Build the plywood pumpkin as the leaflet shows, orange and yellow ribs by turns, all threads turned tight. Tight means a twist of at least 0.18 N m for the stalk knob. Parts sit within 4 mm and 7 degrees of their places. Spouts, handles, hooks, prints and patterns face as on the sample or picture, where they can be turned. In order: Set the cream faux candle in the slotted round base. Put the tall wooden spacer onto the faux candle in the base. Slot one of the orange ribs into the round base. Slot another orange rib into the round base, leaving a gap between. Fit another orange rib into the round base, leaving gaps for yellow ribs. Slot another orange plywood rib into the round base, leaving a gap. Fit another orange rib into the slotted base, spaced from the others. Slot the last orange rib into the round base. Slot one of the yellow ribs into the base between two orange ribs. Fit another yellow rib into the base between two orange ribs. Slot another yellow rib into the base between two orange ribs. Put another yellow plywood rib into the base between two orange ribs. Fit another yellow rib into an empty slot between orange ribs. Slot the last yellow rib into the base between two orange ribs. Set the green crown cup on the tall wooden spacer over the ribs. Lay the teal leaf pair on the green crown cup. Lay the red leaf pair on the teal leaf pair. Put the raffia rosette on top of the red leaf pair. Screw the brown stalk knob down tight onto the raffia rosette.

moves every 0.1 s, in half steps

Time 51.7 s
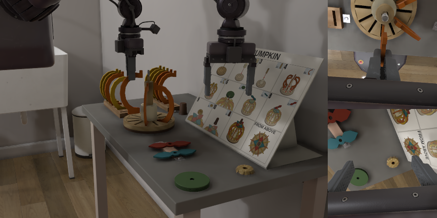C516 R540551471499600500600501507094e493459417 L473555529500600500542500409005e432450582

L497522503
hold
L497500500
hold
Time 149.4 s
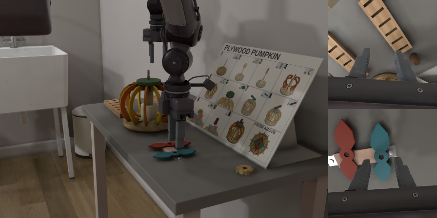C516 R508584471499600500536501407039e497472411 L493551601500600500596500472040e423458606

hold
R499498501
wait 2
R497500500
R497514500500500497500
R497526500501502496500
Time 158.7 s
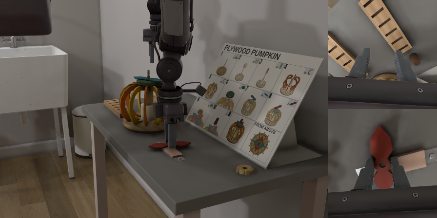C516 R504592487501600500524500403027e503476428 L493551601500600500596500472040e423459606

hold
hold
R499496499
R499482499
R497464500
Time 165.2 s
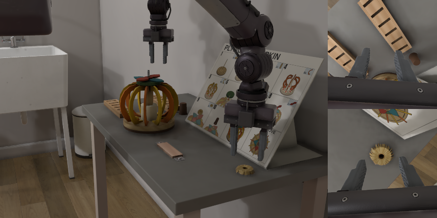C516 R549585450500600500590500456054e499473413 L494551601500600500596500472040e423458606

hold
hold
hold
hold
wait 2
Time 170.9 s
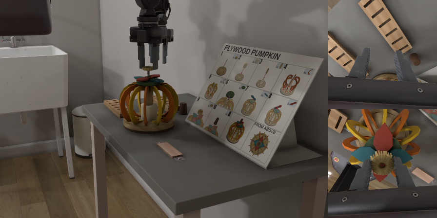C516 R487546536500600500590500457037e498450468 L493551601500600500596500472040e423458606

R499520499
R500522497
R498518496
R498514496
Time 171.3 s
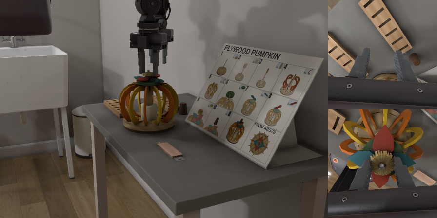C516 R487551536500600500590500457037e499453469 L493551601500600500596500472040e423458606

hold
hold
hold
R499500499500500500513
hold
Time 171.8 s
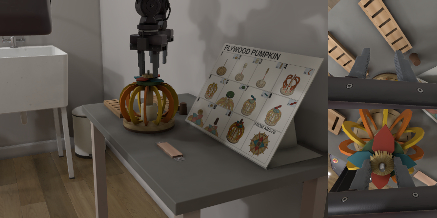C516 R487552536500600500590500457036e499453469 L493551601500600500596500472040e423458606

hold
hold
hold
R500498497
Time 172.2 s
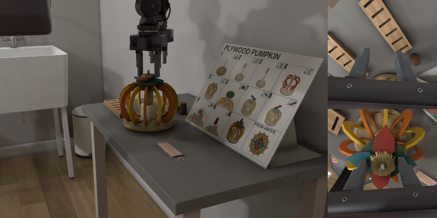C516 R487552536500600500590500457050e499453469 L493551601500600500596500472040e423459606

R500488497 L501502493500494500500
R498474496 L508508485500486500500
R499470483 L519520469501470499500
R502478459 L532534451503450500500
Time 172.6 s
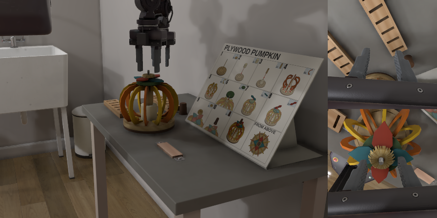C516 R487547534500600500590500457050e499451467 L497555597500600500599500489040e425461604

R503490428 L544548438501432501500
R505500395e518492407 L552556429500422500500
R505508376e513494391 L553558424500418500500
R503508372 L553558424501416499500
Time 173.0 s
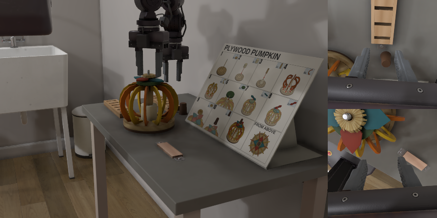C516 R489548511500600500590500457050e502449448 L509568582499600500588501547040e438472593

R503508372 L547556432501422499500
R503508372 L540550442500432497500
R504510375 L527542460500452497500
R504508384e463514382 L512534481500476500500
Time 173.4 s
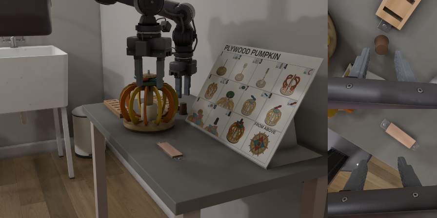C516 R490550484500600501590500457050e499452419 L517578571500600500560500580040e447483577

R500506406 L500522494
R498504439 L497508500
R498502469
R499500489
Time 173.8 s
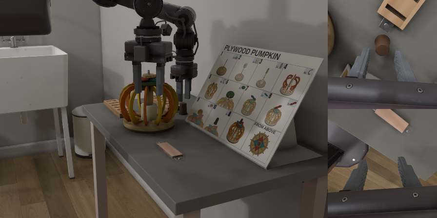C516 R490551471500600500590500457050e492455404 L517581570500600500559500581040e448485573

hold
hold
hold
hold
hold
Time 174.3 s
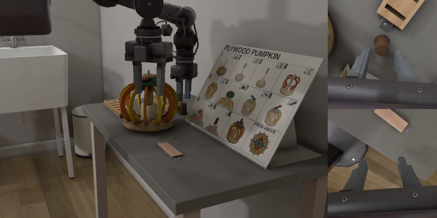C516 R490551471500600500590500457050e492455403 L517581570500600500559500581040e448485574

R496498504 L492496501
hold
hold
hold
hold
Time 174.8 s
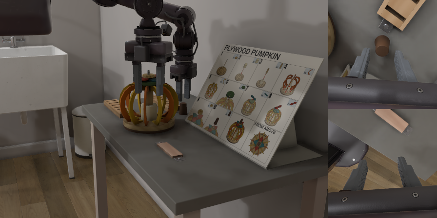C516 R490551472500600500590500457050e492455404 L517580570500600500559500581040e448484575

L494508500
L494520500
L496534499
L496542502
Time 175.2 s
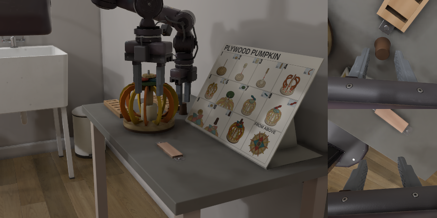C516 R490551472500600500590500457050e492455404 L517585570499600500559500581040e448487572

L496538499
L494524500501500499474
L494510500
L493502502
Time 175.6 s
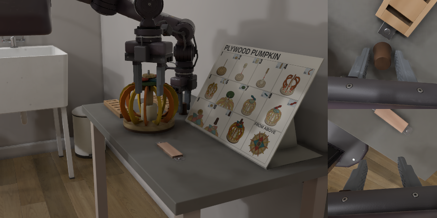C516 R490551472500600500590500457050e492455404 L517591570500600501559500581038e449491566

hold
hold
hold
L493496499
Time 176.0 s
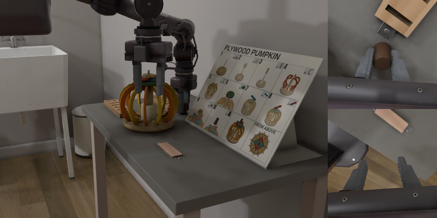C516 R490551472500600500590500457050e492455404 L517591570500600501559500581027e449491566

L493484499
L493464499
L490434496499498499500
L485408492499494499500e490444560
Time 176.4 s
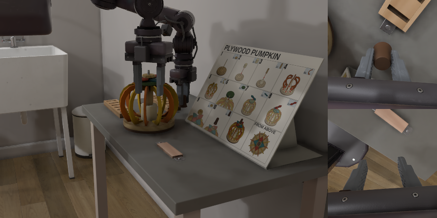C516 R490551472500600500590500457050e492455404 L517581570501600500558499581027e447487574

L478392483500490500500e489428552
L468388469499488501500e491416540
L459392456499482501500e487408533
L448404447499476501500e484408521
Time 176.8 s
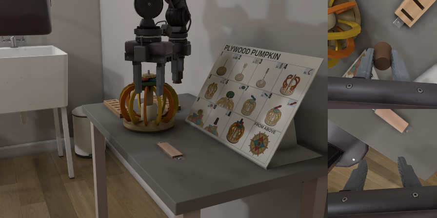C516 R490551472500600500590500457050e492455404 L510558562501600500548499588027e443468586

L438418434499470501500e484412510
L432430426499466501500e483418501
L426442421499464501500e486438498
L427452420499464501500e490454494
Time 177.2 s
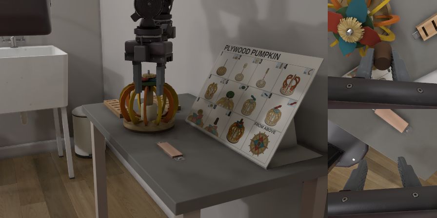C516 R490551472500600500590500457050e492455404 L495543546501600500524499597027e439450588

L436468430499470501500e497474492
L451480446499476501500e502490491
L471500469499486501500
L485516487500494500500
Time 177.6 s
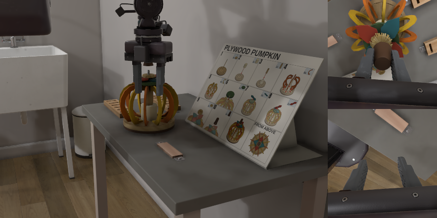C516 R490551472500600500590500457050e492455404 L487541536500600500509500600027e438447587

L493514496
hold
L497500500
hold
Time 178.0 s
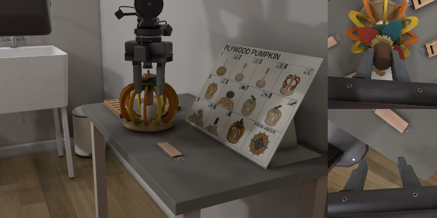C516 R490551472500600500590500457050e492455404 L486542536500600500509500600027e439448587

hold
hold
L500500500
L501500501
hold
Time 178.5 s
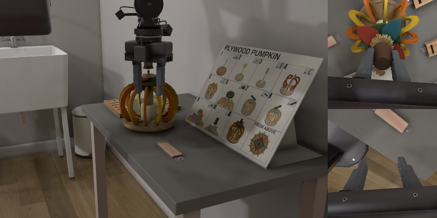C516 R490551472500600500590500457050e492455404 L487542536500600500509500600027e439448587

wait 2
L496500502
L497502500
L499506501500506500500
L499508501500522500500
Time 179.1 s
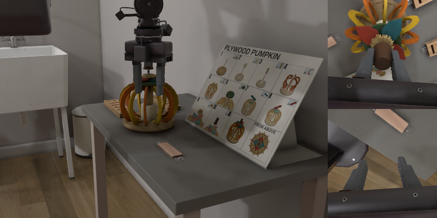C516 R490551472500600500590500457050e492455404 L487543536500600500511500599027e439449587

L497508500500534500500
L497506500500536500500
L497506500500536500500
L497508500499536499500
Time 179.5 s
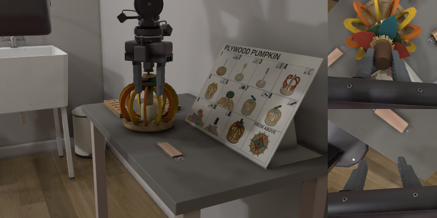C516 R490551472500600500590500457050e492455404 L487545536500600500533500594027e440448586

L496508502499536499500
L496508502500536500500e502490491
L497506500500530500500e505492488
hold
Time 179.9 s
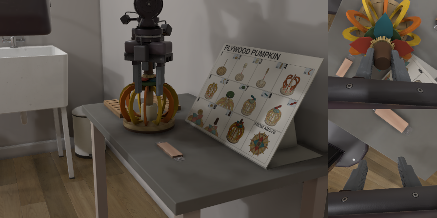C516 R490551472500600500590500457050e492455404 L487546536500600500559500581027e440447585

hold
L497506500500500500500
hold
L497508500500520500500
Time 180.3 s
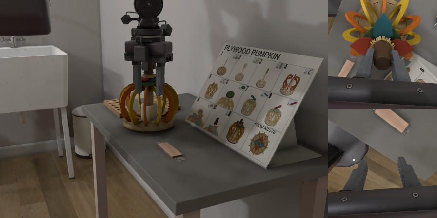C516 R490551472500600500590500457050e492455404 L487546536500600500562500578027e440446585

L497508500500560500500
L497508500500592500500
L497510500500602500500e502476480
L497510500500604500500e503472476
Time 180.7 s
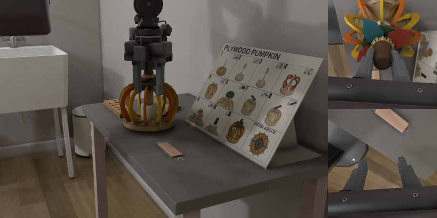C516 R490551472500600500590500457050e492455404 L487546536500600500597500523027e439442582

L499510501501604499500
L499510501501604499500
L499510501500604500500
L499510501500604500500e501476472
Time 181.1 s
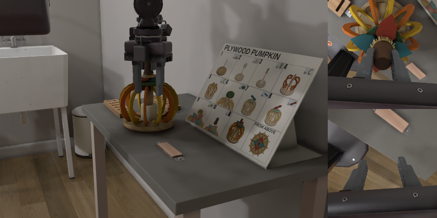C516 R490551472500600500590500457050e492455404 L487546536500600500585500447027e439437579

L500510500500604500500e501474469
L500510500501606499500e503482476
L500510500501606499500e503496487
L500510500500604500500e505506497
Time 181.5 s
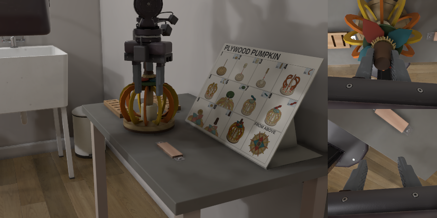C516 R490551472500600500590500457050e492455404 L486546536500600500531501405027e438432574

L500510500500604500500e504504496
L500510500499604499500e504506498
L501510499499604499500e506508500
L501510499500606500500e506508500
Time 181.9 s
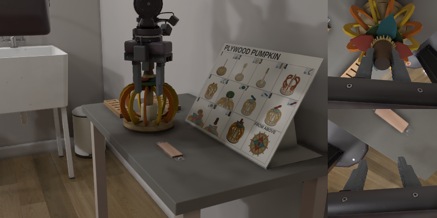C516 R490551472500600500590500457050e492455404 L487546536500600501446500416027e438431573

L500510497500606500500e506512502
L500510497499604499500e504508501
L500510497497604500500e506506500
L500508497500606500500e506508500
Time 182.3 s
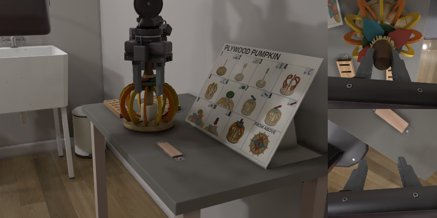C516 R490551472500600500590500457050e492455404 L487547536500600500402500479027e438431573

L500506497500606500500e504504498
L498504496499604501500e503504500
L497502497499604501500
L497502497500586500500
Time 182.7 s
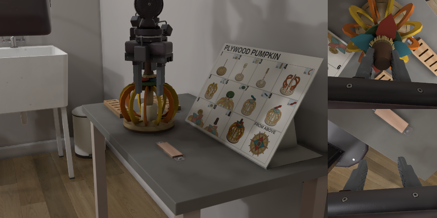C516 R490551472500600500590500457050e492455404 L487547536500600500411500546027e438430573

L497502497500544500500
L497500497500512500500
hold
hold
L497502497500500500510
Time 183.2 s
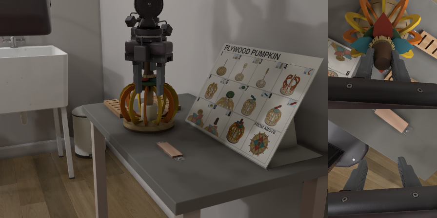C516 R490551472500600500590500457050e492455404 L487547536500600501422500562027e438429571

L497500497500500500508
hold
hold
hold
hold
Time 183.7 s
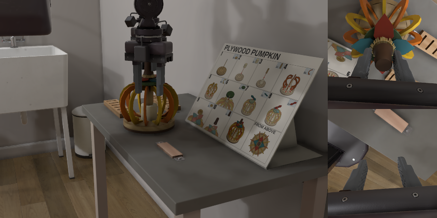C516 R490551472500600500590500457050e492455404 L487547536500600501422500563035e438429571

L496500502500480500500
L496500502499438499500
L499500501499408499500
L497500503500398500500
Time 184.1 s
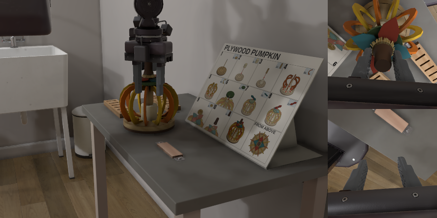C516 R490551472500600500590500457050e492455404 L487547536500600500404500527035e438432575

L497498500500396500500
L497498500500396500500
L497500500499398499500
L497500500499398499500
